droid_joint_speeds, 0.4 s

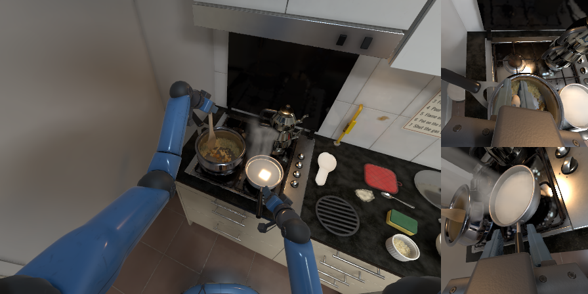R joints -1 -25 125 6 -45 37, 463 -197 200, 82 8 -57, -32 -76 -56, 42. L joints -8 46 69 22 -77 -29, 783 34 366, 53 -44 -73, -64 -77 0, 14. Torso joints 839. Base. Head 0 50. Camera 108 0 911, 64 0 -77, 0 -100 0

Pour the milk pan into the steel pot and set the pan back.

[0.00, 0.00, 0.00, 0.00, 0.00, 0.00, 0.55, -0.01, -0.32, 0.61, -0.02, -0.27, 0.11, 1.00, 0.000, 0.000, 0.000, 0.000, 0.00, 0.00]
